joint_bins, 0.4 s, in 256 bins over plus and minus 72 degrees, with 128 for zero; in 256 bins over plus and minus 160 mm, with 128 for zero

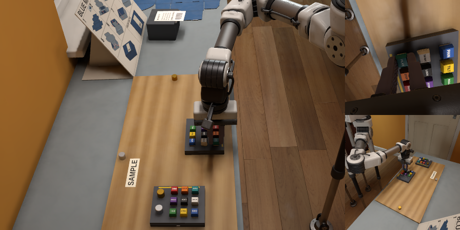R joints 61 86 -97 136 -98 88 -13, 567 47 51, 0 1 -100, 100 -1 0, 17. Torso joints 589. Base. Camera 570 855 885, 10 -73 -67, -99 -5 -9

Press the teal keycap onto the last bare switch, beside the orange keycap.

128 128 127 128 127 128 128 73 128 128 128 128
